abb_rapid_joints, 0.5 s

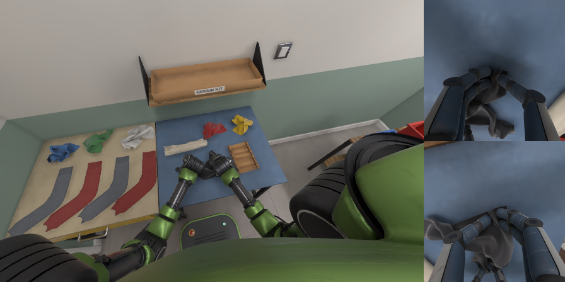R joints -20 -16 108 -17 -56 -153, 411 -127 798, -1 0 -100, -100 4 1, 10, tips 0 -15 145, 12 12 147, -12 13 147. L joints -36 -1 94 -32 -68 -124, 448 19 797, -1 0 -100, 97 25 -1, 11, tips 0 14 145, 12 -15 146, -12 -13 146. Torso joints 678. Base. Camera 98 -16 1669, 51 -12 -85, -23 -97 0
T_ROB_R: MoveAbsJ [-20.2,-15.6,107.5,-16.9,-55.8,-152.5], vmax, fine, tool0;
T_ROB_R: g_MoveTo 10.0;
T_ROB_R: Set_thumb [0.0,-14.6,145.2];
T_ROB_R: Set_index [11.5,12.1,146.6];
T_ROB_R: Set_middle [-11.5,13.0,146.8];
T_ROB_L: MoveAbsJ [-36.0,-1.5,93.9,-32.0,-68.1,-123.7], vmax, fine, tool0;
T_ROB_L: g_MoveTo 10.8;
T_ROB_L: Set_thumb [0.0,14.2,144.8];
T_ROB_L: Set_index [11.5,-14.6,146.2];
T_ROB_L: Set_middle [-11.5,-12.9,146.4];
Set_torso [677.7];
Set_base [0.0,0.0,0.0];

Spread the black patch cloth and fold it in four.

T_ROB_R: MoveAbsJ [-19.7,-14.9,106.6,-16.5,-55.9,-153.1], vmax, fine, tool0;
T_ROB_R: g_MoveTo 0.0;
T_ROB_R: Set_thumb [0.0,-6.9,146.0];
T_ROB_R: Set_index [11.5,3.1,146.7];
T_ROB_R: Set_middle [-11.5,3.4,147.0];
T_ROB_L: MoveAbsJ [-35.9,-1.4,93.7,-31.9,-68.1,-123.7], vmax, fine, tool0;
T_ROB_L: g_MoveTo 0.0;
T_ROB_L: Set_thumb [0.0,8.6,145.8];
T_ROB_L: Set_index [11.5,-7.4,146.3];
T_ROB_L: Set_middle [-11.5,-6.1,146.4];
Set_base [-0.1,0.1,0.0];
